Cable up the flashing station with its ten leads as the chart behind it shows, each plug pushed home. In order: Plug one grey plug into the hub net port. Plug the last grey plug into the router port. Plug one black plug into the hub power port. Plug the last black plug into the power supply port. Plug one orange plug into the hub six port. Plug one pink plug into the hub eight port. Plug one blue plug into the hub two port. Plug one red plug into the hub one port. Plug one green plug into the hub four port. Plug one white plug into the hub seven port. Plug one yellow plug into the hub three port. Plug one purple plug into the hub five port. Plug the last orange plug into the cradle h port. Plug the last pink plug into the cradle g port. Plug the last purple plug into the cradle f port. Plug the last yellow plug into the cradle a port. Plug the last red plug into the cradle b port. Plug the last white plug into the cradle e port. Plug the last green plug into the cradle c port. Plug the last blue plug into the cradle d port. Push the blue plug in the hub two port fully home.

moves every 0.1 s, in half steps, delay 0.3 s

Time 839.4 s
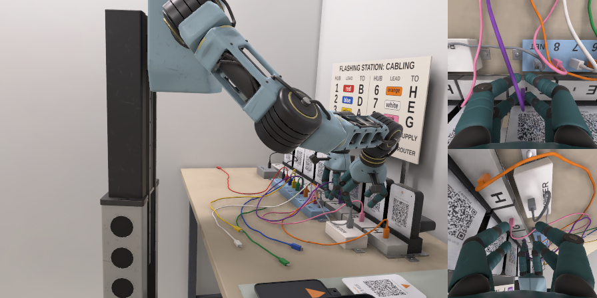C510 R591573491502587550400500505039t519472631i519528631m481528631r481473631e528516418 L587582526500600500479500598003t519510630i519491629m481491632r481511632e531516578

Lt500488494i500518489m500529482r500471483
Lt499495498i500509496m500520489r500479490
Lt499501501i500499500m500511495r500489495
Lt500505502i500494503m500505498r500494498
Li500494502
Lt500502501i500498501m500508497r500492497
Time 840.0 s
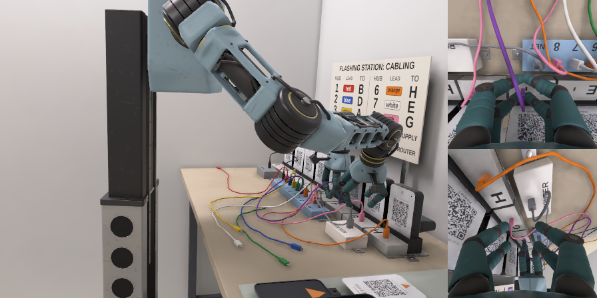C510 R591573491502587550400500505039t519472631i519528631m481528631r481473631e528516418 L587582526500600500479500598000t519506628i519496627m481492631r481510631e531516578

Lt500488494i500516491m500524486r500476487
Lt500477486i500531478m500537473r500463474
Lt500477485i500532475m500540468r500460469
Lt500489494i500518490m500537472r500463473
Lt500512504i500486505
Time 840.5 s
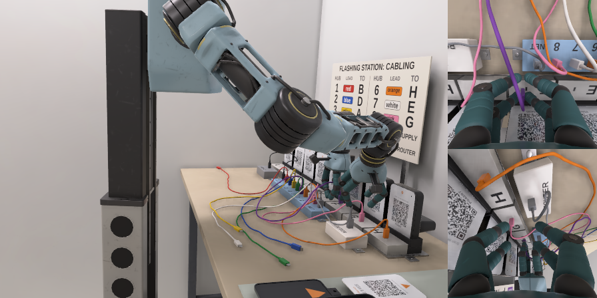C510 R591573491502587550400500505039t519472631i519528631m481528631r481473631e528516418 L587582526500600500479500598000t519508629i519493628m481491632r481510631e531516578

Li500487505
Lt500510503
Lt500504501
Li500498501
Lt500499500
